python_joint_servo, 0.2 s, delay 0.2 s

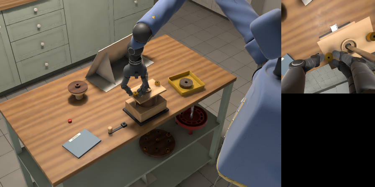R joints 128 21 -126 115 -57 23 -37, 674 -51 1021, 0 0 -100, -79 -62 0, 21, tips 0 -22 176, 15 21 178, -15 21 178. Torso joints 660. Camera 24 1093 2122, 36 -67 -64, -87 -49 1
arm.servo_j([2.229, 0.359, -2.198, 2.016, -0.990, 0.396, -0.654])
arm.gripper.move(0.021)
arm.move_thumb(0.000, -0.022, 0.176)
arm.move_index(0.015, 0.021, 0.178)
arm.move_middle(-0.015, 0.021, 0.178)
torso.move(0.660)

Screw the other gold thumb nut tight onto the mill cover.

arm.servo_j([2.205, 0.377, -2.161, 2.016, -1.031, 0.380, -0.310])
arm.gripper.move(0.000)
arm.move_thumb(0.000, -0.005, 0.170)
arm.move_index(0.015, 0.008, 0.174)
arm.move_middle(-0.015, 0.009, 0.174)
